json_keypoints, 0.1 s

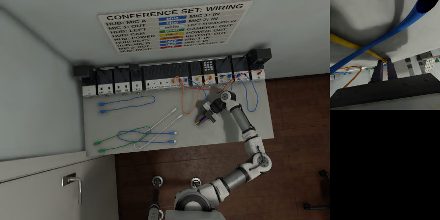R 600 -74 16, -55 61 -58, -74 -68 0, 12. Base. Camera 489 109 1319, 13 1 -99, 4 -100 0
{"arm": {"points": [666.4, -147.1, 84.6, 612.0, -63.7, 15.6, 588.6, -85.2, 15.5]}, "base": [0.0, 0.0, 0.000]}

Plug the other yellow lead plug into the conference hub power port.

{"arm": {"points": [666.3, -146.2, 87.4, 607.8, -67.0, 18.1, 592.8, -80.8, 18.1]}, "base": [0.2, -0.1, 0.000]}
